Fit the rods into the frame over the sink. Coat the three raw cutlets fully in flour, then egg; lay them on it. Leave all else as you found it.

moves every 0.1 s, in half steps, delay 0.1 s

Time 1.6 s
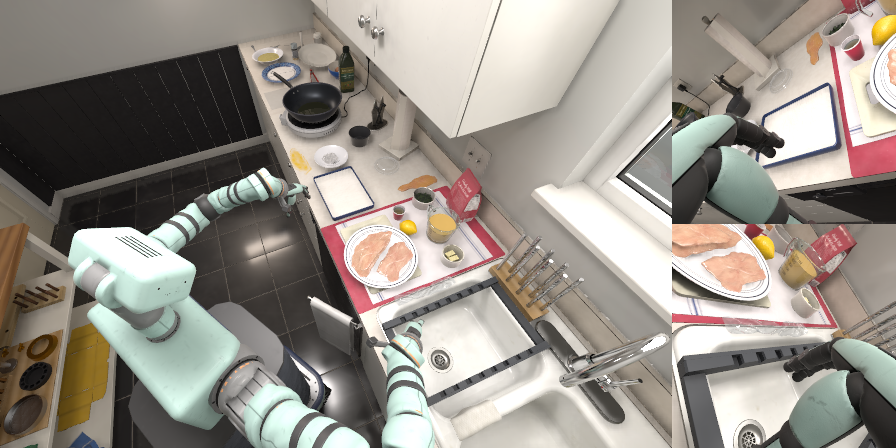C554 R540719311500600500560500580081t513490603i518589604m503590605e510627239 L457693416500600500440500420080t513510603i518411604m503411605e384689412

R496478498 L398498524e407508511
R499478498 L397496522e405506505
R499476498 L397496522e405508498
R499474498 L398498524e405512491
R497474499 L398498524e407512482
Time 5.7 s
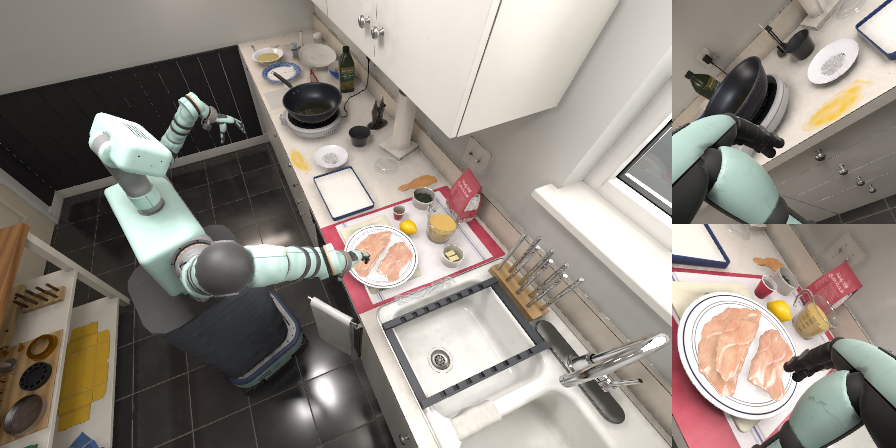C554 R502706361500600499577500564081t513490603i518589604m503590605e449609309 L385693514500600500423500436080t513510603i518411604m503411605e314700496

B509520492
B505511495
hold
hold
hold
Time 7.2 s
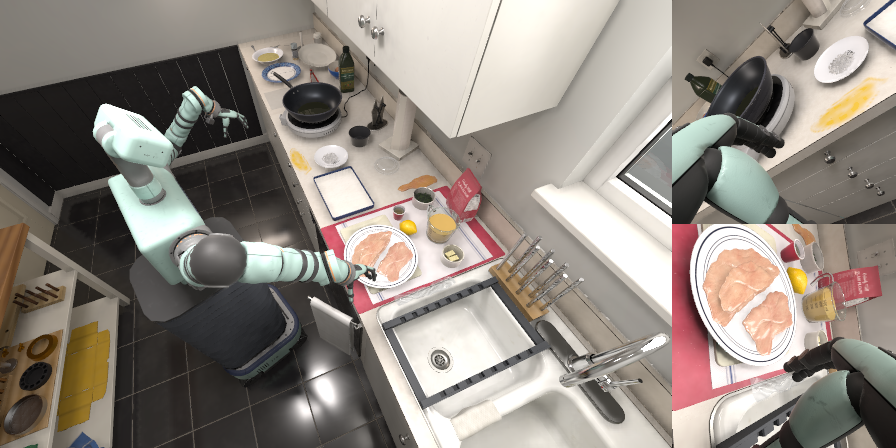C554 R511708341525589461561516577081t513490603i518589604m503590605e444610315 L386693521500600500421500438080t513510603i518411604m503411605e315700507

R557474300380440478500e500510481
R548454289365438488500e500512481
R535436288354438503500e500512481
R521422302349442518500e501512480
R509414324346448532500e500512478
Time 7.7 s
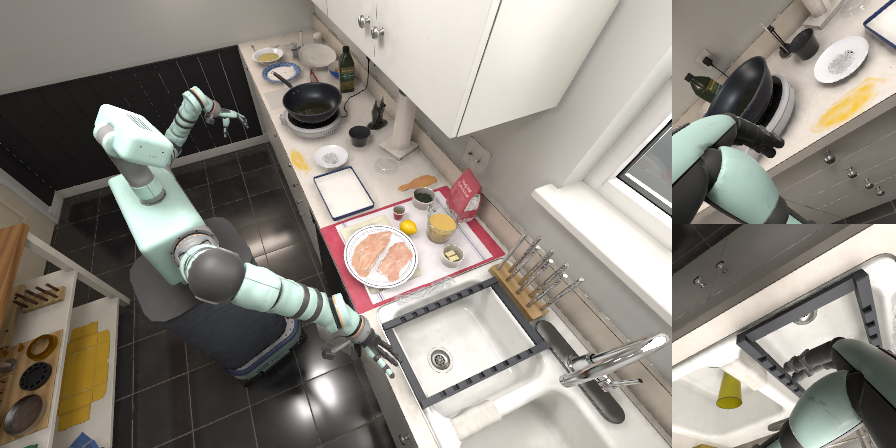C554 R526695284570508429524591533081t513490603i518589604m503590605e444613310 L386693521500600500421500438080t513510603i518411604m503411605e315700507

R498412348347456541500e500514481
R488420376354464548500e498514482
R484428403367472552500e498512482
R482440426382480549500e499510484
R481454443397486544500e500510488
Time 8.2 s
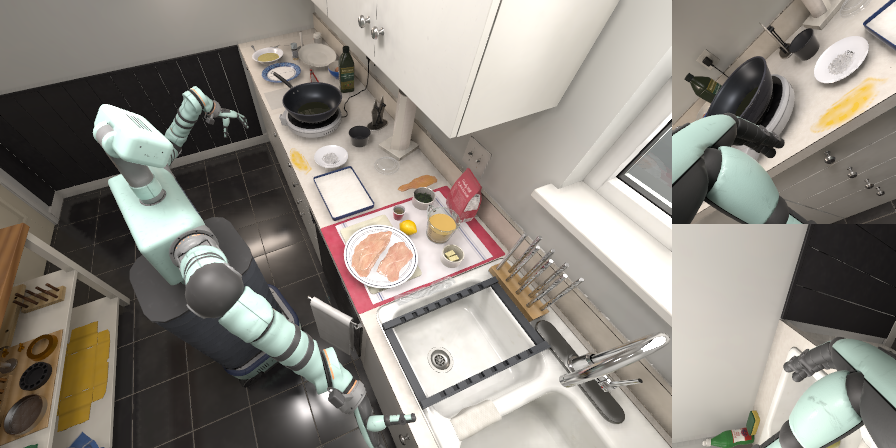C554 R525673250596481480494556418081t513490603i518589604m503590605e443616305 L386693521500600500421500438080t513510603i518411604m503411605e315700507

R484468461419492537500e501508490
R488478474443496526500e500506493
R492486484467498515500e499504496
hold
R497494499
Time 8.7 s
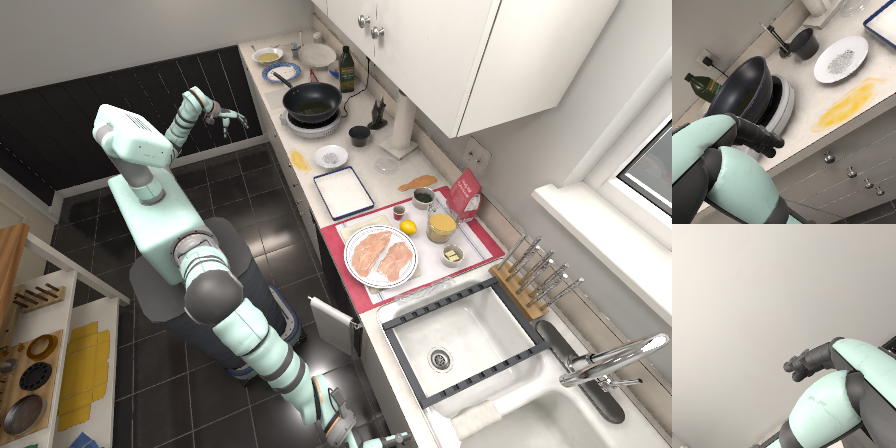C554 R523668242600501492492500400081t513490603i518589604m503590605e443618302 L386693521500600500421500438080t513510603i518411604m503411605e315700507

hold
hold
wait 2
B502499503
B507495513
B515490528
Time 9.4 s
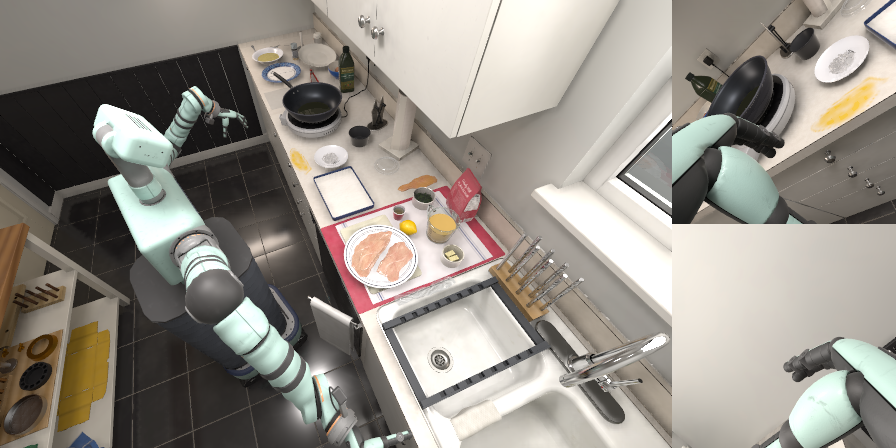C554 R524667244600500493493500400081t513490603i518589604m503590605e443618303 L385693521500600500422500437080t513510603i518411604m503411605e315700507

B524486543
B531482554
R513504506498500501500 B536479562
B539477567
B539478568
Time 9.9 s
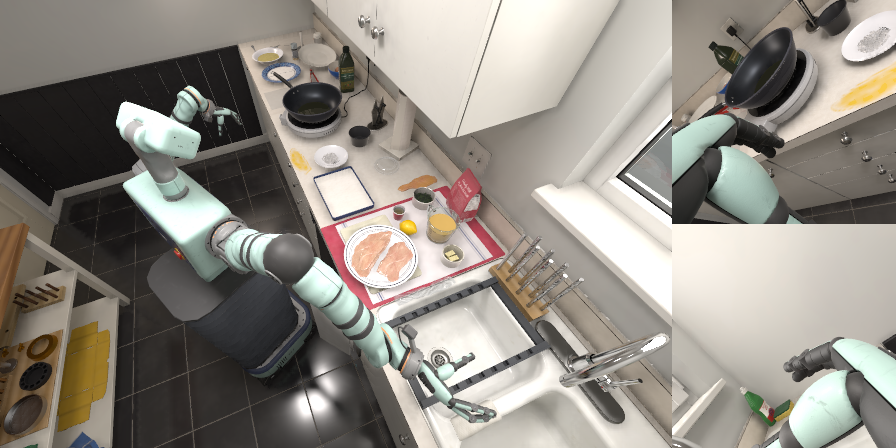C554 R568668281599500512512500401081t513490603i518589604m503590605e473618320 L378693526500600500436500423080t513510603i518411604m503411605e311700499

B537479566
B533481559
B527484549
B520488536
B512493521
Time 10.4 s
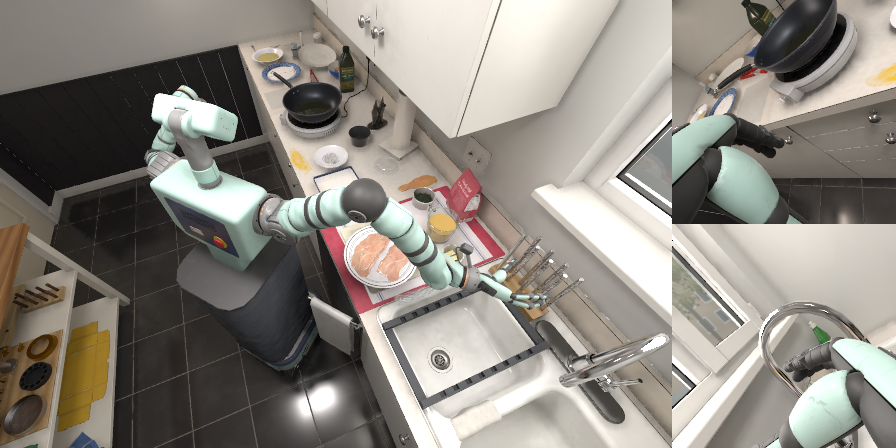C554 R608668334594501534534500406081t513490603i518589604m503590605e508618352 L368693530500600500454500411080t513510603i518411604m503411605e308700488

hold
hold
hold
hold
hold
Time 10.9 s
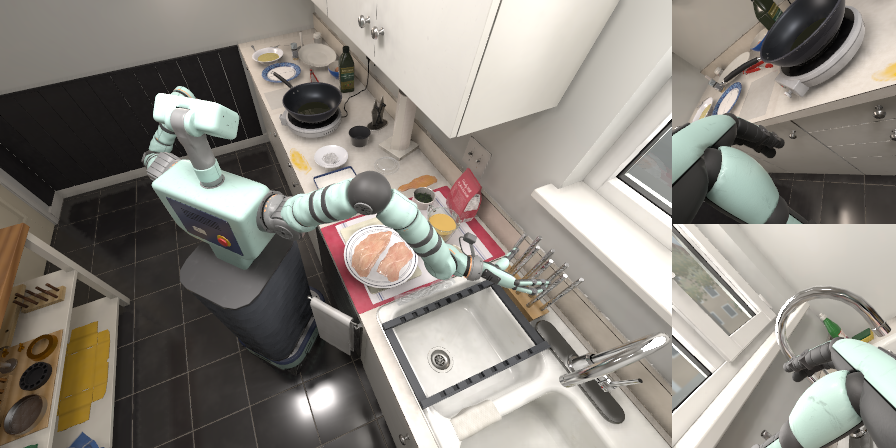C554 R609667338593500536536500407081t513490603i518589604m503590605e512618358 L366693529500600500456500410080t513510603i518411604m503411605e308700486

R505500504
hold
hold
hold
hold
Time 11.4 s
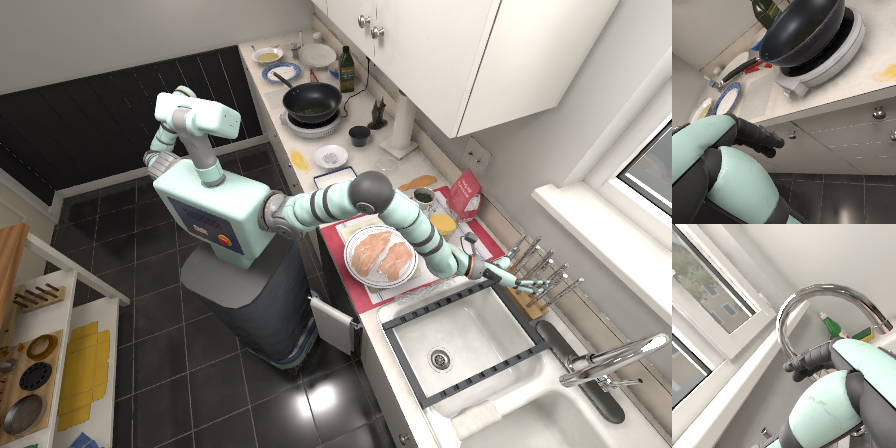C554 R610668339593500536536500407081t513490603i518589604m503590605e513618358 L367693530500600500456500410080t513510603i518411604m503411605e308700487

R497502499 L497504499e482486495
R500512500e505514511 L500514500e458466487
R500524500e506526520 L498526501e449462484
R498534501e508536523 L498536501e454470485
R498544501e510544522 L498544501e461480485
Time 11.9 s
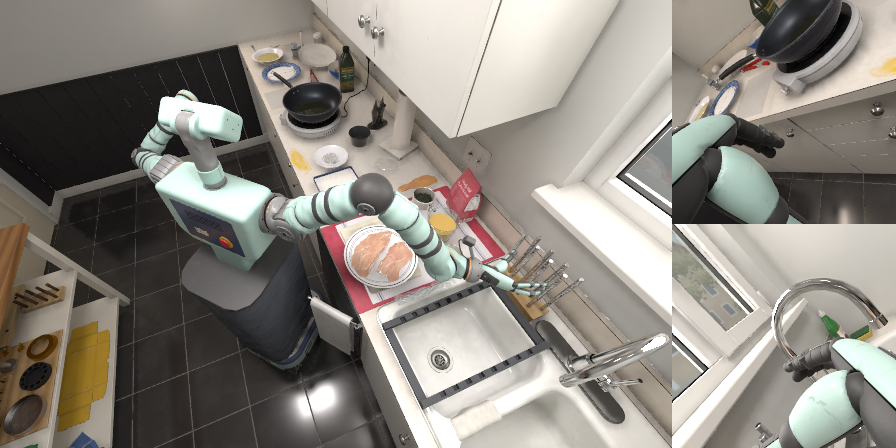C554 R610673339593500536536500407081t513490603i518589604m503590605e514621360 L366698530499600500456500410080t513510603i518411604m503411605e301695484

R500546500498500501500e512546521 L498548501499500498500e470488484
R500542500e509544521 L499544498e481498489
R498540501e509544521 L499540498500500500500e486506493
R497538499e509544521 L497540499e489512495
R499536498e509542521 L497538499e492516496
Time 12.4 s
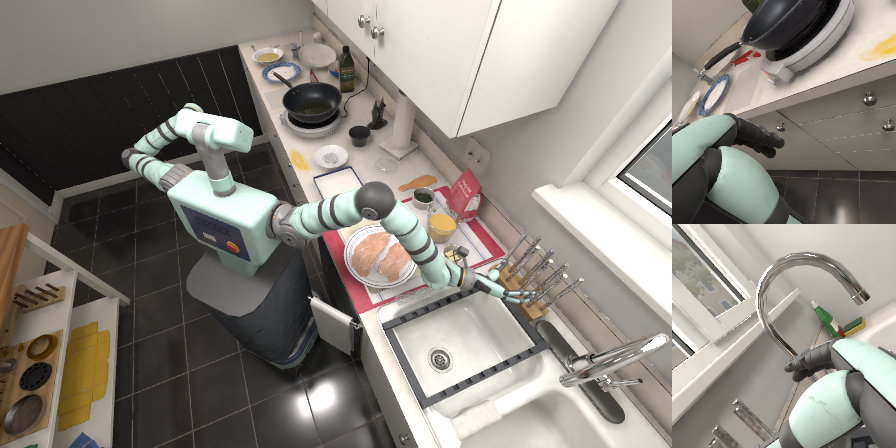C554 R610686339593501536536499407081t513490603i518589604m503590605e516634366 L367712530499600499456499410080t513510603i518411604m503411605e293693481

R499534498e507540522 L499534498e496518498
R498534497e508542523 L499536498e497522499
R499536498e508544523 L499538498e497530499
R497536499e508544523 L499536498e498534501
R496538498e511546524 L499536498e498536501
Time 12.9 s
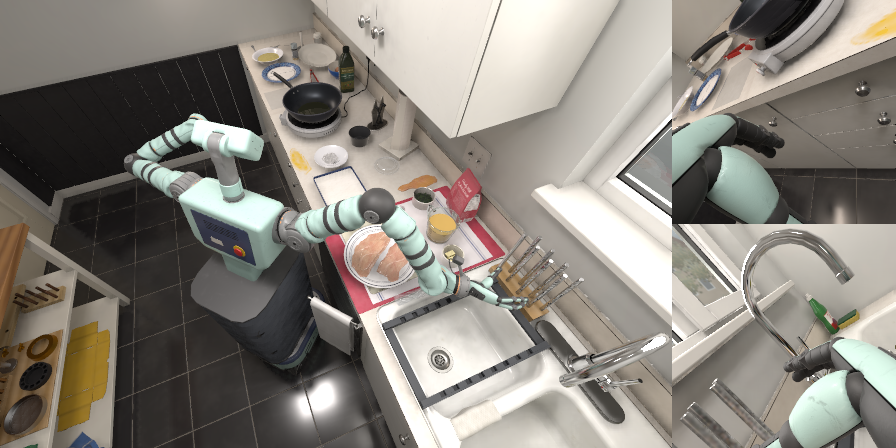C554 R611697340593501536536499407081t513490603i518589604m503590605e519646372 L367723531499600499456499410080t513510603i518411604m503411605e292699480

R498536497e511546524 L496534498e499536503
R498536497e510546522 L496536498e501540502
R498534497e509546525 L498536497e501540502
R498532497e510548527 L498532497e501540502
R498526497e508546531 L498524497e502540503
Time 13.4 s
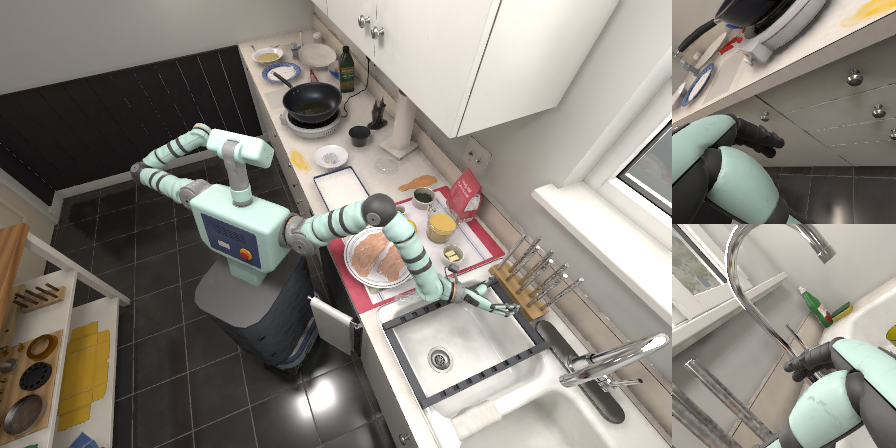C554 R610708339593501536536499407081t513490603i518589604m503590605e522659379 L367734530499600499456499410080t513510603i518411604m503411605e291710480

R498516497502500499500e507536524 L498514497e502528503
R497504495e503516512 Le499508498
L498496497502500499500
hold
hold
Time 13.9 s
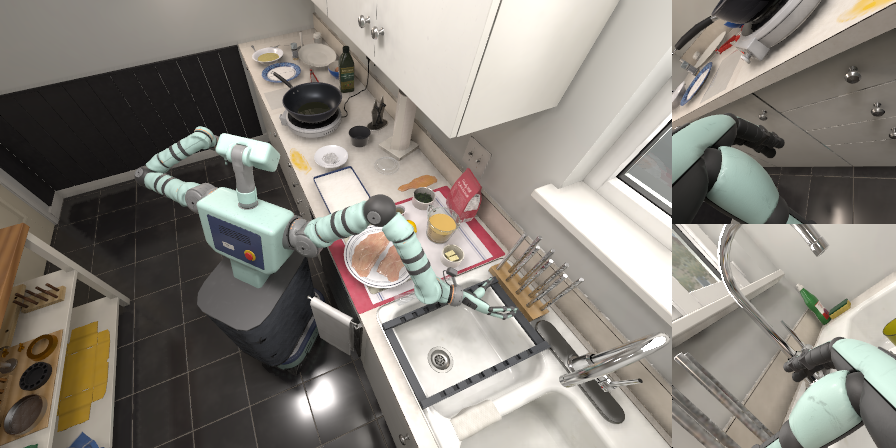C554 R610711339593500536536500407081t513490603i518589604m503590605e523666384 L367736530500600500456500410080t513510603i518411604m503411605e292716480

hold
R529510493t500502501i500498501m500498500
R558518483t500507501i500493501m500492500
R573522480t500511501i500489501m500488500
R575518487t500512500i500488500m500488500
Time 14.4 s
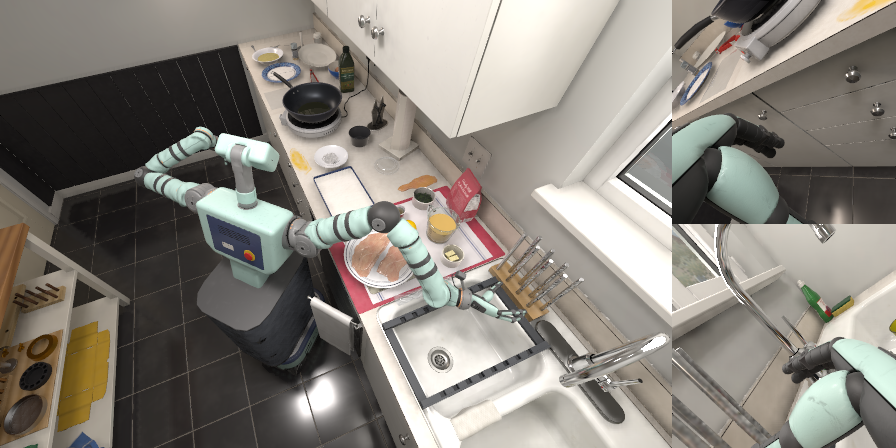C554 R619714337593500537537500407079t513494604i518584605m503585605e526670381 L366736530500600500456500410080t513510603i518411604m503411605e292716480

R561510498t500512500i500489500m500488500
R543502507499502498500t500512500i500489500m500488500
R522498507t500513500i500488500m500488500
R507496503t500513500i500489500m500488500
R500498500t500503500i500499500m500499500
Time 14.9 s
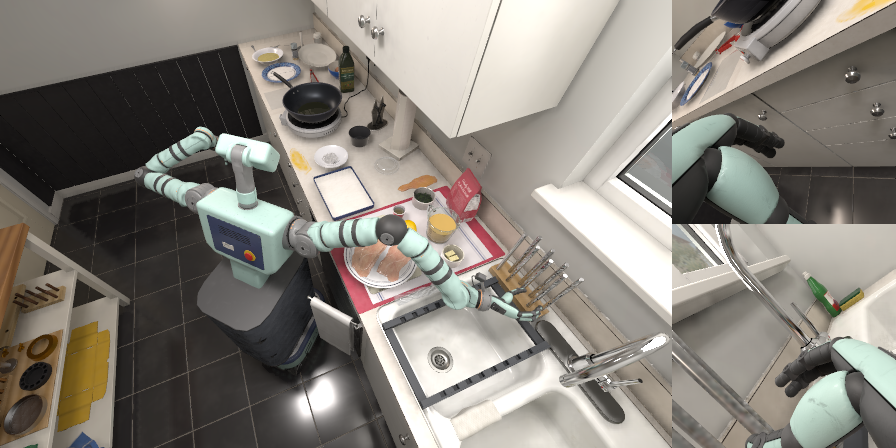C554 R632716337593500536536499407042t513512605i518566605m504567605e531680377 L367736530500600500456500410080t513510603i518411604m503411605e292716480

Rt501514498i500491499m500495499
Rt500501500i500496500m500496500
Rt500503500i500495500
Rt500502500i500498500m500499500
Rt501516496i500489497m500496498
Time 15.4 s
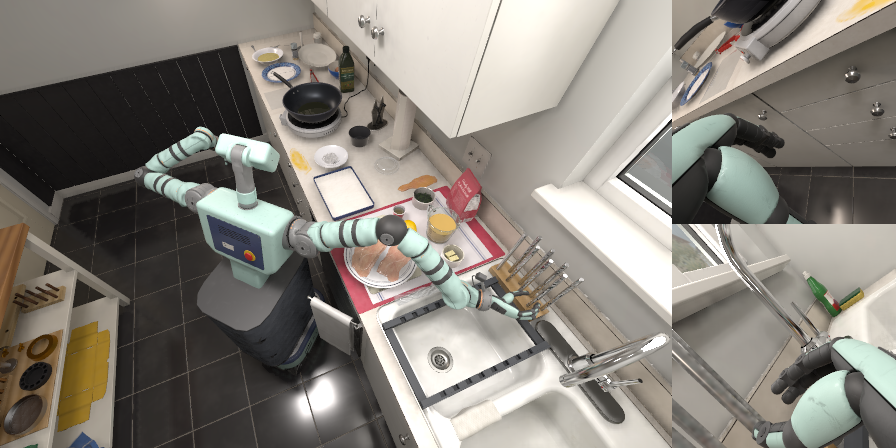C554 R632716337593500536536499407027t513520604i518559605m504560605e531680377 L367736530500600500456500410080t513510603i518411604m503411605e292716480

Rt500502500i500497500m500498500
R498496501t499497501i500502501m500499501
Rm500501501
Ri500504500
Rt500498500
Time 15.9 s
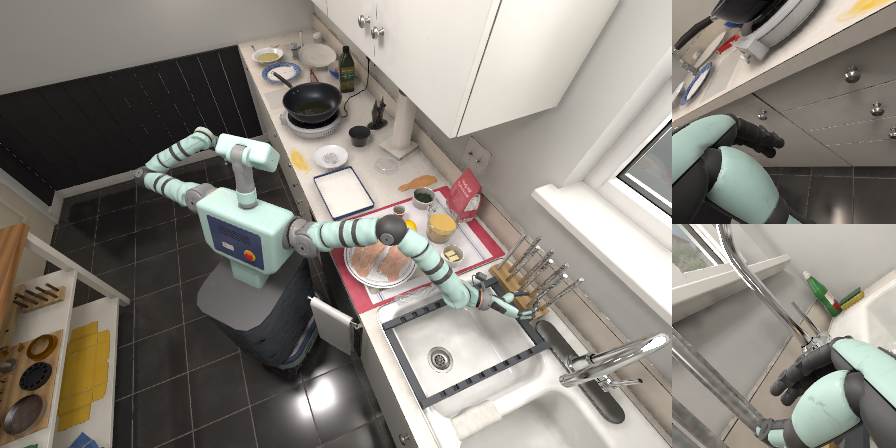C554 R632716337593500536536499407025t512521605i518558606m504559605e531680377 L367736530500600500456500410080t513510603i518411604m503411605e292716480

hold
R507498500t500501500i500498500m500498500
R522498505503498501500
R530496509
R527496508
R522498507
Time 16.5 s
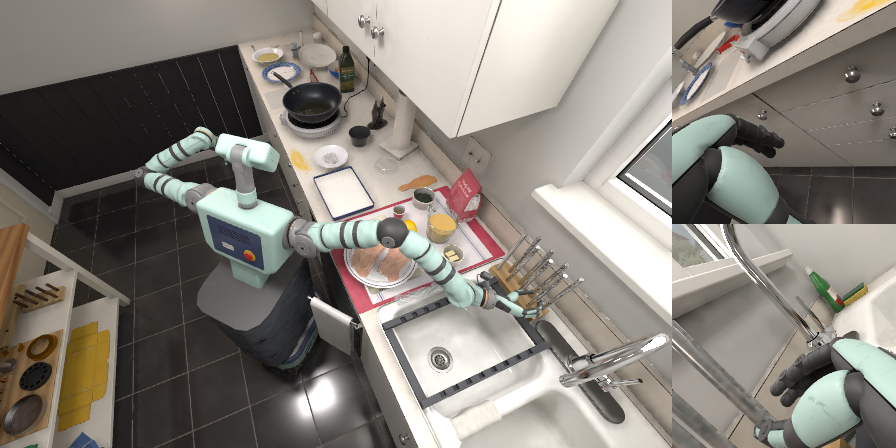C554 R636716338593500537537500407023t512521605i518557605m504557605e533682376 L367736530500600500456500410080t513510603i518411604m503411605e292716480

R517496508
R512496504
hold
hold
hold
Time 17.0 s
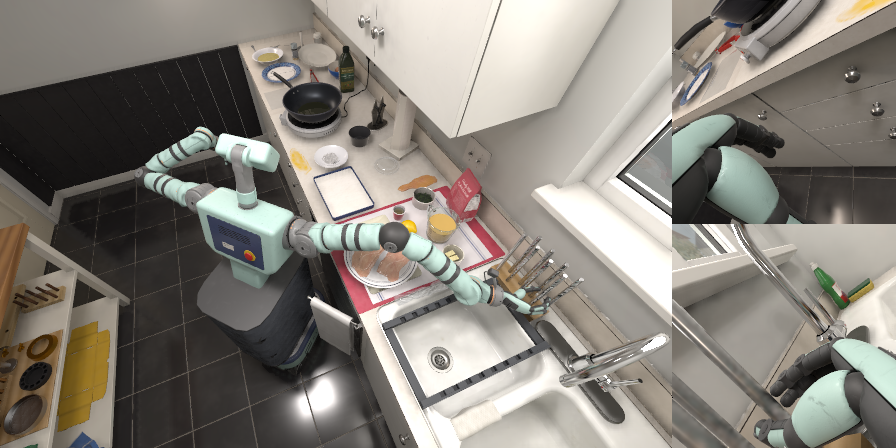C554 R641716340593500537537500407022t512522605i518556605m504557605e534686374 L367736530500600500456500410080t513510603i518411604m503411605e292716480

Rt500505500i500496500m500495500
hold
Rt500505500i500495500m500495500
Rt500505500i500495500m500495500
Rt500505500i500495500m500495500
Rt500505500i500495500m500495500
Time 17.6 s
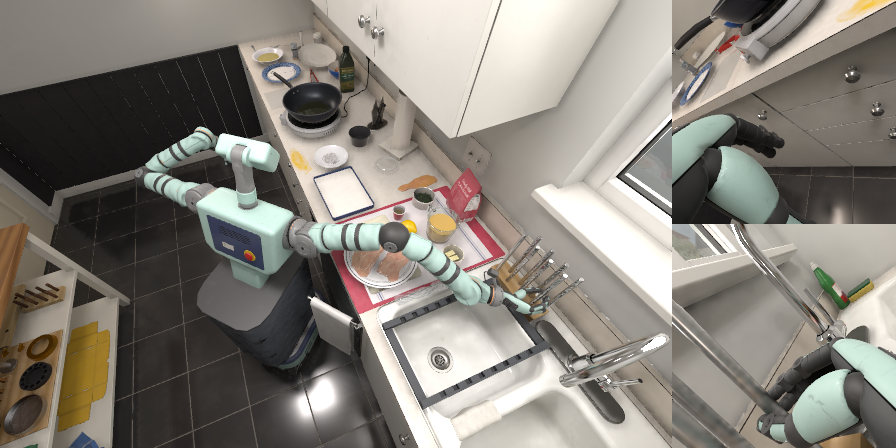C554 R641716340593500537537500407012t513527605i518551605m504551605e534686374 L367736530500600500456500410080t513510603i518411604m503411605e292716480

Rt500502500i500499500m500499500
Rt501508497i500496498m500498498
Rt501514495i499493497m500496498
Rt502518493i499490496m500494497
Rt502516494
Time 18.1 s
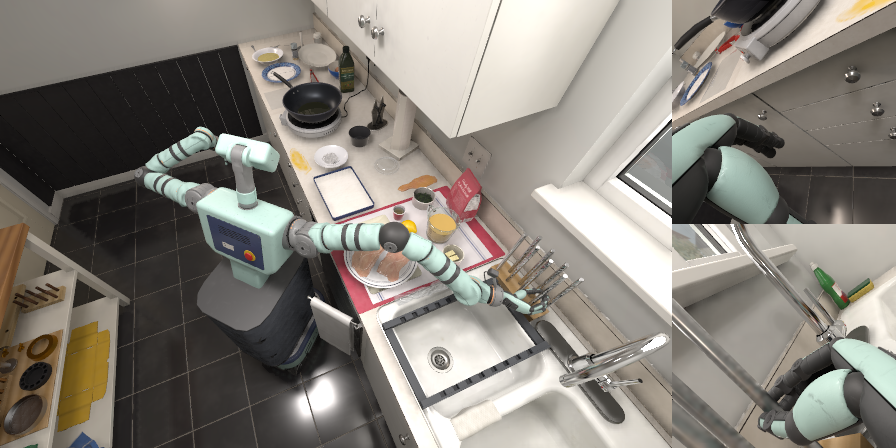C554 R641716340593500537537500407008t513529605i518549605m503549605e534686374 L367736530500600500456500410080t513510603i518411604m503411605e292716480

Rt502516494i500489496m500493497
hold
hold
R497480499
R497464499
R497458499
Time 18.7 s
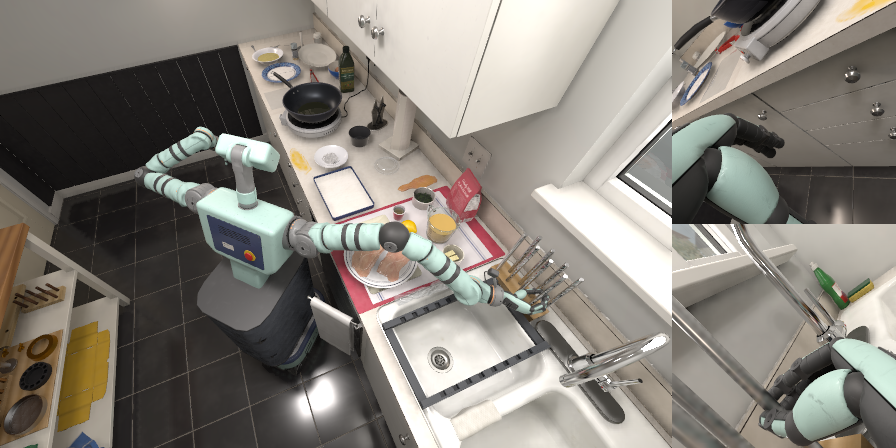C554 R641715340593500537537501407006t513530604i518549605m503549605e533685375 L367736530500600500456500410080t513510603i518411604m503411605e292716480

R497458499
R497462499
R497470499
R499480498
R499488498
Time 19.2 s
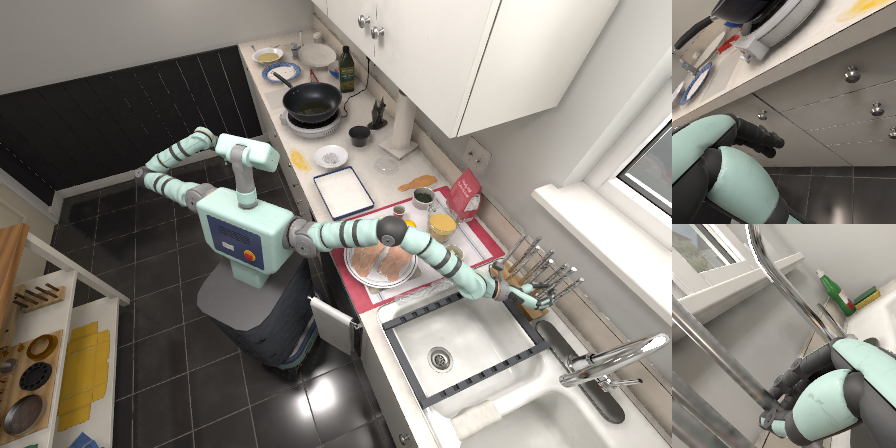C554 R641706340593500537537501407006t513530604i518549605m503549605e532681377 L367736530500600500456500410080t513510603i518411604m503411605e292716480

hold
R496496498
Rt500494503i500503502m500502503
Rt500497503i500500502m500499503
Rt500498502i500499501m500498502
